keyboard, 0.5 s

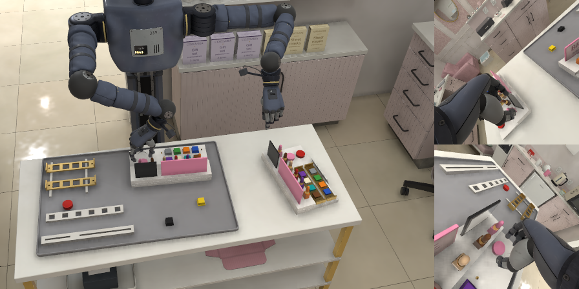R -215 1410 1323, 0 100 0, -91 0 -41, 30, tips 15 16 124, 15 78 125, 7 44 68, -10 41 59, -22 41 54. L 243 1270 1393, 0 100 -1, -12 1 99, 21, tips 15 -22 124, 15 -72 125, 6 -44 74, -10 -40 66, -21 -39 60. Base. Camera 1468, 3 71 70, 100 -5 0

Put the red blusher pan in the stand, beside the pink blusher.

R> r93 middle -1 0 5 ring 0 0 3 little 0 0 3
